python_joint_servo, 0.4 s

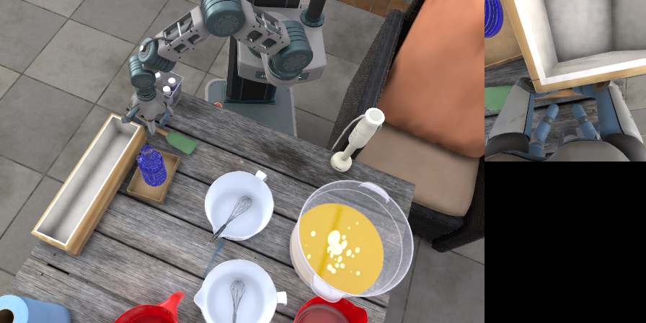R joints -9 88 43 95 -2 41 94, 321 -393 764, 3 -2 -100, -99 -16 -3, 44, tips 0 -31 158, 31 0 158, 0 32 158, -32 0 158. Torso joints 531. Camera 988 -197 1909, -42 8 -91, 2 100 8
arm.servo_j([-0.164, 1.532, 0.746, 1.650, -0.038, 0.724, 1.636])
arm.gripper.move(0.044)
arm.move_thumb(0.000, -0.031, 0.158)
arm.move_index(0.031, 0.000, 0.158)
arm.move_middle(0.000, 0.032, 0.158)
arm.move_ring(-0.032, 0.000, 0.158)
torso.move(0.531)

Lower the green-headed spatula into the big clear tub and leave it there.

arm.servo_j([-0.156, 1.501, 0.755, 1.632, 0.003, 0.754, 1.631])
arm.move_ring(-0.031, 0.000, 0.157)
